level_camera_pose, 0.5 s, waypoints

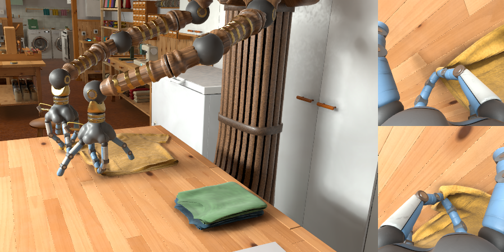R -519 552 1535, -1 100 0, 89 1 46, 0, tips 0 -4 175, 140 0 161, 0 15 175, -140 0 161. L -315 554 1293, 0 100 0, -62 0 78, 0, tips 0 0 172, 140 0 160, 2 -17 176, -138 0 161. Base. Camera 1440, 1 28 96, 100 -3 0
R370638634499600500589501546000t500500500i500500500m500500500r500500500 L421638573500600500438500578000t500500500i500500500m500500500r500500500 B500500500

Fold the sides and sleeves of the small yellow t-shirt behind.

R373636635500600500589500546000t500514490m500489494 L422638573t500490493i499500500m498511494r498500499
